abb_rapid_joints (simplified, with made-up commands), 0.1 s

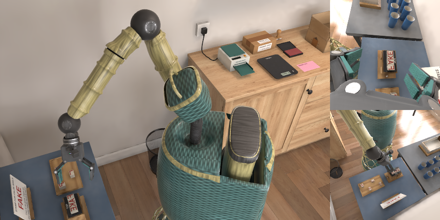R joints 157 5 40 119 28 -39 86, 493 187 191, -20 56 -80, 95 32 -1, 112. Torso joints 448. Camera 3 883 1324, 14 -71 -69, -98 -19 1
MoveAbsJ [157.3,5.0,40.3,118.6,27.7,-39.1,86.0], v10, fine, tool0;
g_MoveTo 111.7;
Set_torso [448.2];

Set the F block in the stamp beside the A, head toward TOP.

MoveAbsJ [162.5,6.7,39.4,123.8,31.2,-34.9,90.0], v300, fine, tool0;
g_MoveTo 111.6;
